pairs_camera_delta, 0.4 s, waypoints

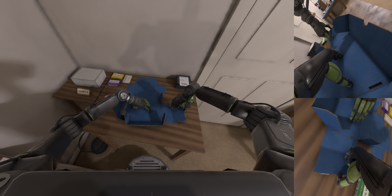R 236 91 728, 37 67 64, -86 -1 50, 38, tips 15 10 112, 15 81 111, 6 43 74, -10 40 66, -22 39 59. L -43 86 741, 2 46 89, -100 -1 3, 94, tips 15 8 124, 21 -100 125, 4 -101 125, -12 -102 122, -28 -101 104. Base. Head 0 52. Camera 1413, 0 -62 -79

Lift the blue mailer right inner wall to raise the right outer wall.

R: position x=-26 y=-16 z=-19 rotation rx=+2.0 ry=-5.3 rz=+4.0 grip=-15 thumb thumb_x=+2 thumb_y=+9 thumb_z=-4 index index_x=+0 index_y=+0 index_z=+2 middle middle_x=+0 middle_y=+0 middle_z=+0 ring ring_x=+0 ring_y=+0 ring_z=+0 little little_x=+0 little_y=+0 little_z=+0 | L: position x=-3 y=+11 z=+10 rotation rx=-0.3 ry=-1.1 rz=+1.0 grip=-15 thumb thumb_x=+1 thumb_y=-9 thumb_z=+2 index index_x=+1 index_y=+10 index_z=+2 middle middle_x=-1 middle_y=-1 middle_z=+0 ring ring_x=+0 ring_y=+0 ring_z=+0 little little_x=+0 little_y=+0 little_z=+0 | base forward=+0 left=+0 turn_left=+0.0
